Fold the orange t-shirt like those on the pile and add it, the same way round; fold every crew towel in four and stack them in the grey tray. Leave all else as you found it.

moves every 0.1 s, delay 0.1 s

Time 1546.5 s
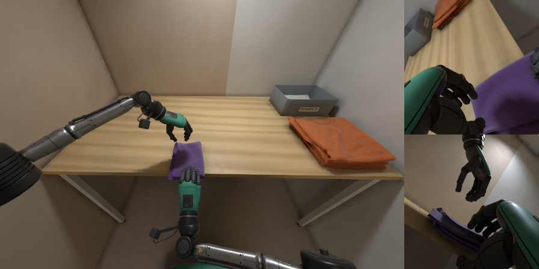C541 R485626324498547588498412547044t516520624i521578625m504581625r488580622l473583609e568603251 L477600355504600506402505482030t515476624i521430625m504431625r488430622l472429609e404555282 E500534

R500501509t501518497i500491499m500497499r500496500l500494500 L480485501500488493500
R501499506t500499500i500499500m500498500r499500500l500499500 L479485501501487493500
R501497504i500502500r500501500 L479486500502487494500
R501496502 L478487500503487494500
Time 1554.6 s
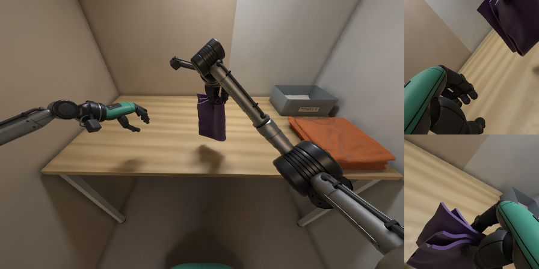C541 R511564369504599511535488593004t515535625i522554626m510555626r488545620l473549609e558562294 L441582355524593528440537430030t515476624i521430625m504431625r488430622l472429609e378547250 E500534

R527488508499508501500e518480504
R525489506499508501500e516482503
R524490506499507500500e515484502
R521492505499506500500e511488501
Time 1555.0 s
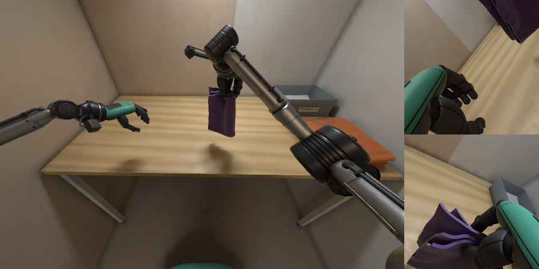C541 R523559373504600508547491588004t514535625i522554626m510555626r488545620l473549609e566554296 L441582355524593528440537430030t515476624i521430625m504431625r488430622l472429609e378546250 E500534

R519493504499505500500
R517493502499504501500
R514495501499504501500
R511496501
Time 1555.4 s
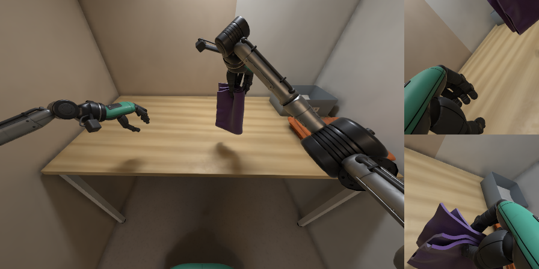C541 R531557374504600507553492584004t514535625i522554626m510555626r488546620l473549609e569550296 L441582355524593528440537430030t515476624i521430625m504431625r488430622l472429609e378546250 E500534

R509497501500503500500
R507497501
R504498500
hold
